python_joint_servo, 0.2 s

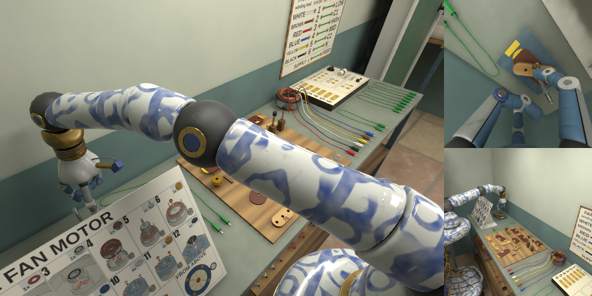R joints -3 72 22 33 -19 76 -78, 704 114 120, 0 4 -100, -5 100 4, 52, tips 0 27 99, 33 19 147, -33 19 147. Torso joints 584. Base. Camera 211 252 632, 43 -62 -65, -82 -58 0
arm.servo_j([-0.056, 1.264, 0.379, 0.580, -0.332, 1.327, -1.362])
arm.gripper.move(0.052)
arm.move_thumb(0.000, 0.027, 0.099)
arm.move_index(0.033, 0.019, 0.147)
arm.move_middle(-0.033, 0.019, 0.147)
torso.move(0.584)
base.move(0.000, 0.000, 0.000)

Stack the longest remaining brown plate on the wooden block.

arm.servo_j([-0.075, 1.315, 0.372, 0.533, -0.363, 1.328, -1.458])
arm.gripper.move(0.053)
arm.move_thumb(0.000, 0.027, 0.100)
arm.move_index(0.032, 0.019, 0.147)
